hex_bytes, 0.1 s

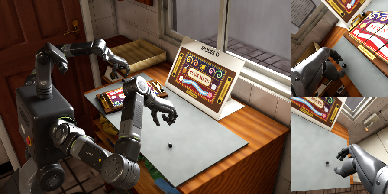R 22 777 1001, 0 100 0, 97 0 26, 29, tips 15 25 124, 24 69 125, 6 69 125, -10 40 66, -21 39 59. L -198 881 1595, 0 100 0, -96 0 -27, 32, tips 15 -24 124, 23 -70 125, 7 -70 126, -10 -40 66, -22 -39 59. Base. Camera 1811, -4 54 84, 100 7 0

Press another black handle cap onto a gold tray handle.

800800800800800800B42800800800800800800800800800800800800800800800800800800800800800ABB800800800800800800800800800800800800800800800800800800
